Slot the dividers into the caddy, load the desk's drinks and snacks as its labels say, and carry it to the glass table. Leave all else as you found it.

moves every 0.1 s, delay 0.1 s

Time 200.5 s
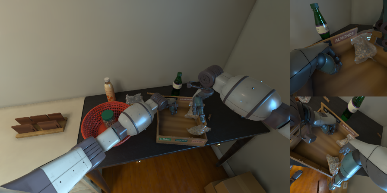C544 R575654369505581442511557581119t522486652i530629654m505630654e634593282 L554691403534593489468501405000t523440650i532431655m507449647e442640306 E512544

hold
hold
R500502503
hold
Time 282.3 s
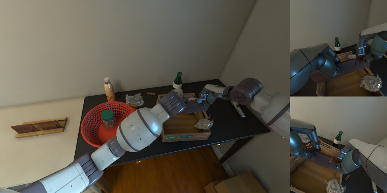C544 R581640380482598508493490599000t522548653i530569654m506569655e656585250 L555644376544588516507514401000t522454653i530434654m507434654e440649291 E512544

R501508498 L502511499
R501510499 L501510499
R501510500e500500501 L500509499
R500509500 L500509500
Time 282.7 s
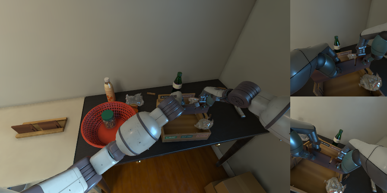C544 R581644380484598509494490599000t522548653i530569654m506569655e656586250 L556648375546587517507515401000t522454652i530434655m506434654e439651288 E512544

R499506500 L499506500
R498502500 L498502500
R498500500t502524491m500490495 L497500499
R498500500 L498500500
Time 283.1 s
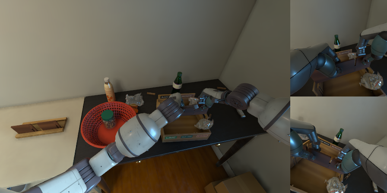C544 R581645379484598509494490599000t522548653i530569654m506569655e656587250 L555649375546587517507515401000t522454652i530434655m506434654e438651287 E512544

R500504500500500501500 L500502500500500502500e498497504
R502508500500500503500 L501504500500500503500
R503510500500500504500 L502506500500500504500
R503510500500501504500 L502507500499500504500
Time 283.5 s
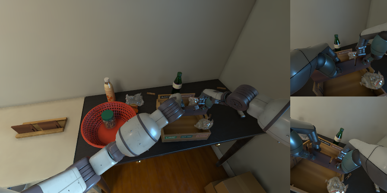C544 R581648380481598509494490599000t522548653i530569654m505569655e656588249 L556651375543589517507515401000t522454652i530434655m506434654e439651289 E512544

R503511501500501503500 L502508500
R502513500 L501511500
R501514500 L500514500
R500513500500500500500 L500514500
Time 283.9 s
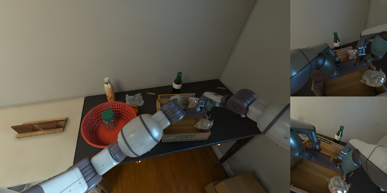C544 R582653380478597509494490599000t522548653i530569654m505569655e655590248 L556656376541590516506515401000t522454652i530434655m506434654e439651288 E512544

R500513500 L500514500
R501514500 L500514499
R501514500 L500513499
R501512500 L500513500
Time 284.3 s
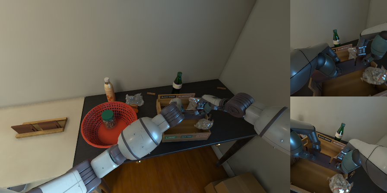C544 R582659380478597509494490599000t522548653i530568654m505569655e654592248 L556661375541590516506515401000t522454652i530434655m506434654e439652286 E512544

R501508500 L500508500
hold
hold
hold
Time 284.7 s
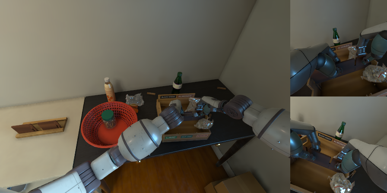C544 R582661380478597509494490599000t522548653i530568654m506569655e654593249 L556663376541590516507515401000t522454652i530434655m506434654e439653285 E512544

Rm501489495
L500500500
hold
hold
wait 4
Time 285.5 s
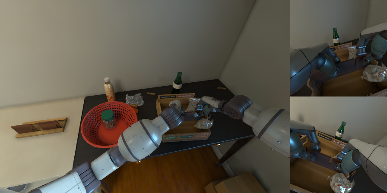C544 R582661380478597509494490599000t522548653i530568654m506569655e654593249 L556663375541590516507515401000t522454652i530434655m506434654e439653285 E512544

hold
hold
hold
hold
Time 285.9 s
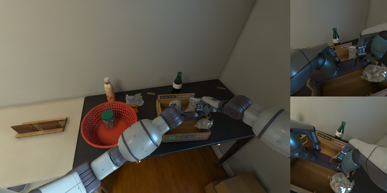C544 R582661380478597509494490599000t522548653i530568654m506569655e654593248 L556663375541590516507515401000t522454652i530434655m506434654e439653285 E512544

hold
R501506500 L500505500500500501500e497498502
R501511500t504532486i499480491m501486492 L500510500t504469487i498522490m500509496
R501514500t504534485i499479490m501485492 L500514500500501501500t504467485i498523489m500510495
R501515500500500501500 L500514500t504466485i497524488
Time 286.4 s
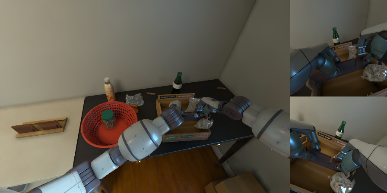C544 R582664380478597509494490599000t522548653i531568654m506568654e653594249 L556666376540590516507515401000t523454652i533434654m506435654e438653285 E512544

R501516500t503534484 L501514500i495525488m501510495
R500517500500501501500 L501515501500500501500
R500518500 L501516501i499524489
R500518500 L501516501500500501500
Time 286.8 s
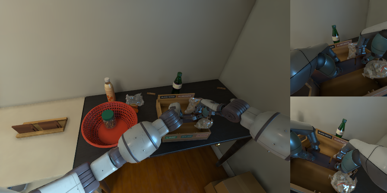C544 R582668381477597510495489599000t523548653i534568654m506568654e652597249 L556670376540590516506515401000t523454652i529434655m506434654e438653284 E512544

R500517499 L501515501
R501514500499500501500t503535483m500488494
hold
R500512500499500500500
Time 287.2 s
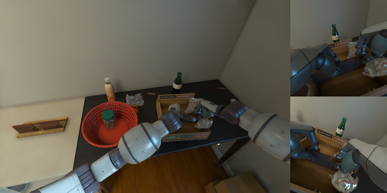C544 R582670381476597510495489599000t523549653i535568654m505569654e652597250 L557672377540590517506516401000t524453652i529433655m506434654e438654284 E512544

hold
hold
hold
hold
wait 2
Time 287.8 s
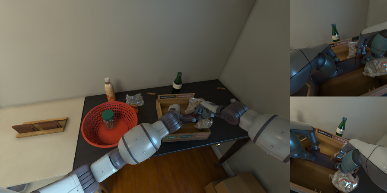C544 R582670381477597510495489599000t523549653i535569654m505569654e652597249 L556672376540590517506516401000t524453652i529433655m506434654e438654284 E512544

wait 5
R500511500 L501505502
R500513501 L501503502
R501514501 L501501502t502468486m500512494
R501516500 L501500502
R501518500
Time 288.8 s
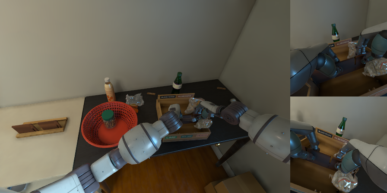C544 R582670381476597510495488599000t523549653i535568654m505569654e652598249 L556672376540590516506515401000t523453652i528433655m505434655e438654284 E512544

R500518500
R500517500e498503502 L501501501
R500517500
R500518500 L501502501
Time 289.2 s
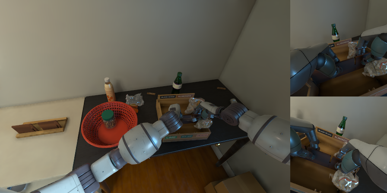C544 R582672380476597510495488599000t523549653i535568654m505569654e652598249 L556672376539590516506516401000t523453652i528433655m505434655e439654284 E512544

R500517500
R500515500
hold
L501502502
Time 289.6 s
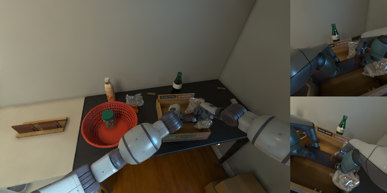C544 R582673381476597510495488599000t523549653i535568654m505569654e652598249 L557672376539590516506516401000t523453652i528433655m505434655e439654284 E512544

hold
hold
hold
L501503502
L502504503
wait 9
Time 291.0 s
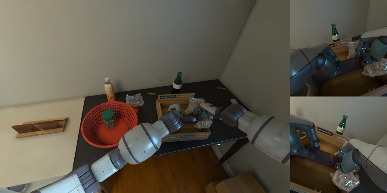C544 R582673381477597510495488599000t523549653i535568654m505569654e652598249 L557672376540590516506516401000t523453652i528433655m505434655e439654284 E512544

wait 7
R500509500t503534485
R500506500t501523490i494487494m501493496
R500503500t499503498i495499498m501502499
R500498500t499491500i497507500m500507500
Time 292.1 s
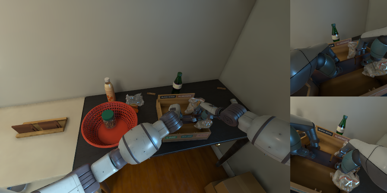C544 R582673380477597510495489599000t522549652i532569654m504570654e652598249 L557672376540590516505515401000t523453652i528433655m505434655e439654283 E512544

R500490501t499488501i499508500m501507500
R500481501t499488502i499507501m501506501
R500478500t500495501i500503501m501502501
R499479499t500499500 L500504500
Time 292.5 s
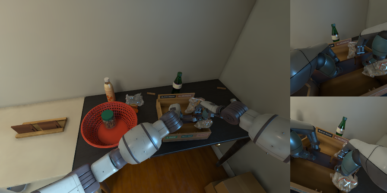C544 R582668380477597510495489599020t521538653i530578654m506578655e653595248 L557672376540590516505516401000t523453652i528433655m505434655e439653283 E512544

R499480499t500501500i500499500m500499500
R500480500t500501500
R500487500
hold
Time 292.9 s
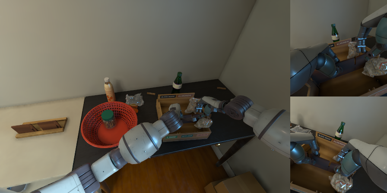C544 R582658380477597510495489599019t521538653i530578655m506578655e654592248 L557672376540590517506516401000t523453652i528433655m505434655e439653283 E512544

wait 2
Lm502513493
hold
R500502500
R500503500e501497501
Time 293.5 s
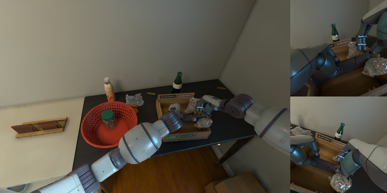C544 R582658380477597509495489599019t521538653i530578655m506578655e654592248 L557672376540590517506516401000t523453652i528433655m506434655e439654283 E512544

hold
R501501501
hold
hold
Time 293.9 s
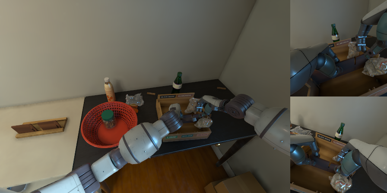C544 R582659380477597509495489599019t521538653i530578655m506578655e655592248 L557672376540590517506516401000t524453652i528433655m506434655e439654283 E512544

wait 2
R502501499500500497500t500503500i500497500m500497500
R504500498500500495500t500505500i500494500m500494500
R505499497500500493500t500505500m500494500
R505499497500500493500t500505500i500494500m500494500
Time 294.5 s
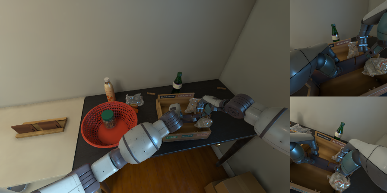C544 R584659379483598509495489599009t522543653i530573655m506572655e655591248 L557672376540590517506516401000t524453652i528433655m506434655e439654283 E512544

R504500497500500493500t500505500i500494500m500494500
R505501498500500493500t500505500i500494500m500494500
R504500498500500493500t500505500i500495500
R504500498500500494500t500501499i500498499m500498499
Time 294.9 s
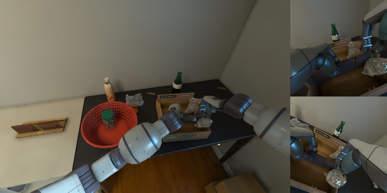C544 R586658378492599510494490599000t522548654i530566655m506566655e655591248 L557672376540590517506516401000t524453652i528433655m506434655e439654283 E512544

R502500498500500496500t501509497i500492497m500496498
Rt502521492i499485494m500492496
Rt503525490i499483493m501492496
Rt502516494i500488495m501497498
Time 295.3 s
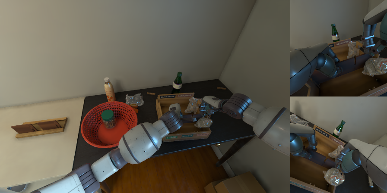C544 R587658378496599510493490599000t521552652i529564655m506561653e655591249 L557672376540590517506516401000t524453652i528433655m506434655e439654283 E512544

Rt501507497i501493497m501500500
Rt500500499i501499499m500502501
R501500501t500499500i500499500m499502501
hold
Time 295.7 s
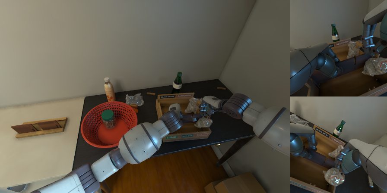C544 R587658378496599510493490599000t521550652i531565655m506562653e655591249 L557672376540590517506516401000t524453652i528433655m506434654e439654283 E512544

hold
R500501500
hold
hold
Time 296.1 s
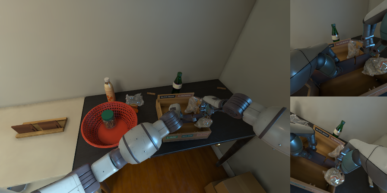C544 R587658378496599510493490599000t521550652i531565655m506563654e655591249 L557672376540590517506516401000t524453652i528433655m506434654e439654283 E512544

Rt500502499
hold
Ri499498499
Rt501502500
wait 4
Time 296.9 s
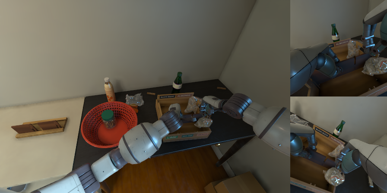C544 R587658378496599510493490599000t521550653i530565655m506563654e655591249 L557672376540590517506516401000t524453652i528433655m506434654e439654283 E512544

hold
Rt501503499
hold
Ri500497499
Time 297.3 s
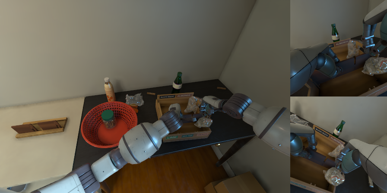C544 R587658378496599510493490599000t521550652i530565655m506563654e655591249 L557672376540590517506516401000t524453652i528433655m506434654e439654283 E512544

hold
Ri500498499
hold
hold
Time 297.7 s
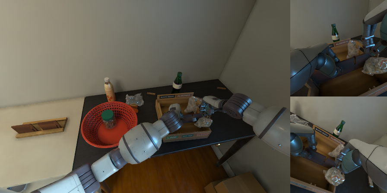C544 R587658378496599510493490599000t521550652i530565655m506563654e655591249 L557672376540590517506516401000t524453652i528433655m506434654e439654283 E512544

hold
hold
hold
hold
R500501503500494500500 Lt501478491i500516493m501508496
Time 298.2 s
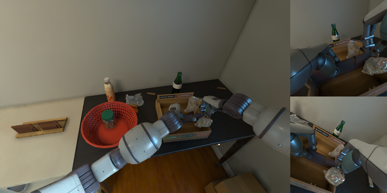C544 R587658378496599510493490599000t521550652i530565654m506563654e655591249 L557672376540590517506516401000t524453652i528433655m506434654e439654283 E512544

R500502506500488500500 Lt500495498i500504498m500502499
R501501508500486501500 Lt500501500i501500500m500499500
R501501508500486501500 Li501500500
R501502505500491501500 Lt500501500i500499500
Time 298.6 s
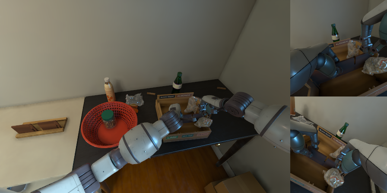C544 R587659380494599509478490597000t521550652i530565654m506563654e655588251 L557672376539590516506515401002t524454652i529431655m506433655e439654283 E512544

R501503503 Lm500499500
R500505500 Lt500503500i499497500m500496500
R500506499 Lt499508500i500491499m500489499
R500506499 Lt498509500i501491499
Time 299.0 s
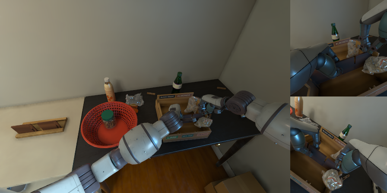C544 R587660381494599509473490596000t521550652i530565654m506563654e655588251 L557673376539590516506515401007t524457652i528428655m506430655e439654283 E512544

R500506500t501502500 Lt498505501i501494500m500494500
R500508500 Lt499501501
R501510499e500500501 Li501501500
R501512499 Lt500499500i501501500
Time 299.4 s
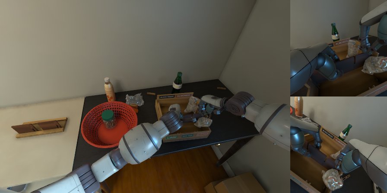C544 R587661382494599510473489596000t521550653i530565654m506562653e655588252 L557673376539590516506515401021t522463653i529421655m506422654e439654283 E512544

R502515499
R502517499
R502518498
R502520498i500499500
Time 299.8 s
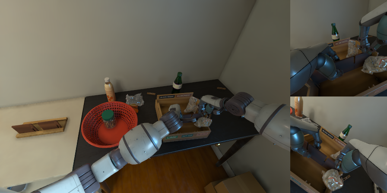C544 R587661382493599511473488595000t521550653i530564654m506561652e655588252 L557673376539590516506515401020t522463653i530422655m506422654e439654284 E512544

R502522498t501502499
hold
hold
R502520498
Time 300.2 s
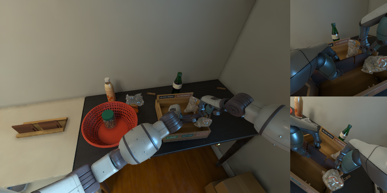C544 R587662382493599511473487595000t521549653i530563654m506561652e655589252 L557673376539590516506515401020t522463653i530422655m506422654e439654284 E512544

hold
hold
hold
Rt500502499 L502499503
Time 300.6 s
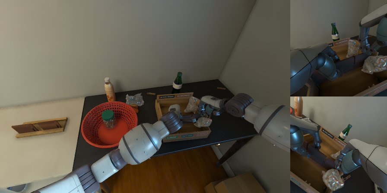C544 R587662382493599511473487595000t521549653i530563654m506561652e655589252 L557673376539590516506515401020t522463653i530422655m506422654e439654284 E512544

Ri500501500 L502498503
L501498503
Le498497504
hold
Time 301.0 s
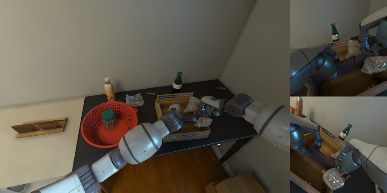C544 R587663382493599511473488596000t520549652i530563654m506561652e655589252 L557672376539590516506515401020t522463653i530422655m506422654e439653284 E512544

hold
hold
hold
hold
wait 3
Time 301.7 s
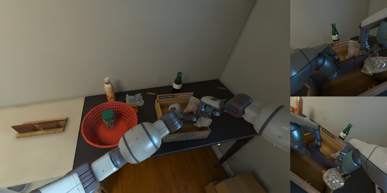C544 R587663382493599511473488596000t520549652i530564654m506561652e655589252 L557672377539590516506515401020t522463653i530422655m506422654e439653285 E512544

Ri500500501
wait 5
Ri500501500
hold
hold
hold
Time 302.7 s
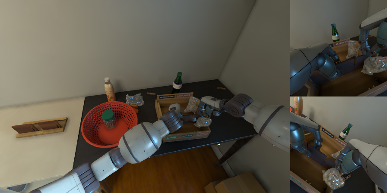C544 R587663382493599511473488596000t520549652i530563654m506561653e655589252 L557672377539590516506515401020t522463653i530422655m506422654e439653285 E512544

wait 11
R501515498
R501517498
R501519498
R501522498
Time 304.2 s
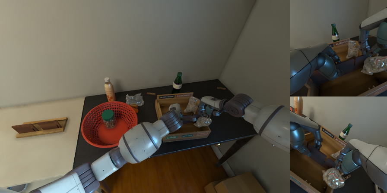C544 R587663382493599511473488595000t520549652i530563654m506561652e655589252 L557672377539590516506515401020t522463653i530422655m506422654e439653285 E512544

R502524498
R502526497
R501527497
R501528497
